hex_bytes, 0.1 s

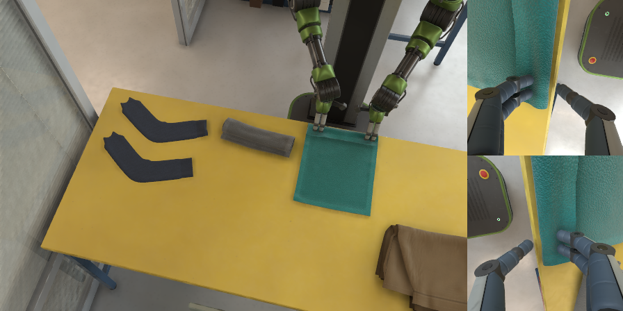R 288 1512 947, -7 96 -28, -23 -28 -93, 35, tips 0 -27 146, 12 25 147, -12 25 146. L 480 1511 902, -6 96 -27, 22 28 93, 34, tips 0 26 146, 12 -25 147, -12 -26 147. Base. Camera 2328, -3 88 47, 100 3 0

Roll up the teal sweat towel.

7FF7E880674C810809BAC8008008008008008008008008008028138088A87FC7FFBAF8008008008008067F3800800800800800800
